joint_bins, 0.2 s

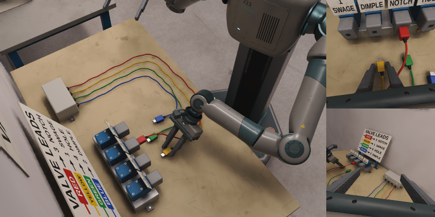R joints -24 31 82 144 -82 80 -16, 337 -490 1125, 93 23 -28, 26 -96 8, 128. L joints 62 16 -84 109 -150 86 73, 611 -57 845, 54 -17 -82, -30 -95 0, 34. Torso joints 718. Camera 1082 282 2044, -43 -33 -84, -59 80 -1

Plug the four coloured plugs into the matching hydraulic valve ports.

128 128 128 128 128 128 128 255 128 128 128 128 128 128 128 67 128
